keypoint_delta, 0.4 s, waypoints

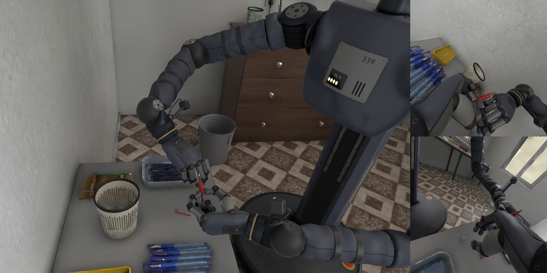R 30 559 580, 23 97 -4, 73 -20 -65, 18, tips 15 30 125, 24 63 125, 6 63 125, -10 40 66, -22 39 59. L 38 507 487, -50 -3 86, 85 -17 49, 0, tips 18 -35 106, 19 -55 108, 6 -44 64, -10 -42 58, -21 -41 52. Camera 1263, 6 58 81, 99 -10 0

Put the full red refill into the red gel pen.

R541514497450501508465511510t500500500i500500500m500500500r500500500l500500500 L502505492505490502497491498t501496499i501504498m500500500r500500500l500500500
